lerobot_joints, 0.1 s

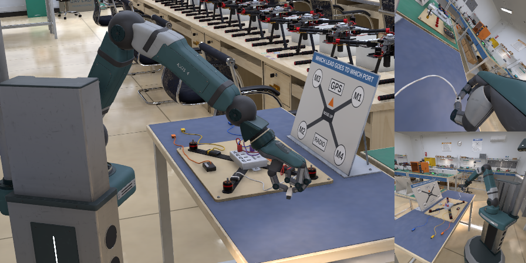R joints 96 22 106 13 -5, 8 -582 77, -6 -2 -100, -4 -100 3, 3, tips 18 33 107, 18 57 109, 7 45 63. Torso joints 529. Base. Camera -1416 -894 705, 89 34 -30, 34 -94 -6
{"j1.pos": 96.3, "j2.pos": 22.4, "j3.pos": 105.8, "j4.pos": 13.2, "j5.pos": -5.2, "grip.pos": 3, "thumb_x.pos": 17.9, "thumb_y.pos": 32.6, "thumb_z.pos": 107.1, "index_x.pos": 18.2, "index_y.pos": 56.9, "index_z.pos": 109.1, "middle_x.pos": 6.8, "middle_y.pos": 44.9, "middle_z.pos": 62.6, "t1.pos": 529.5, "forward.pos": 0.0, "left.pos": 0.0, "turn_left.pos": 0.0}

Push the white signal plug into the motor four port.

{"j1.pos": 97.0, "j2.pos": 21.9, "j3.pos": 106.2, "j4.pos": 13.2, "j5.pos": 8.7, "grip.pos": 0, "thumb_x.pos": 18.0, "thumb_y.pos": 39.6, "thumb_z.pos": 103.0, "index_x.pos": 20.3, "index_y.pos": 45.9, "index_z.pos": 103.0, "middle_x.pos": 6.8, "middle_y.pos": 44.9, "middle_z.pos": 62.5, "t1.pos": 529.5, "forward.pos": 0.0, "left.pos": 0.0, "turn_left.pos": 0.0}
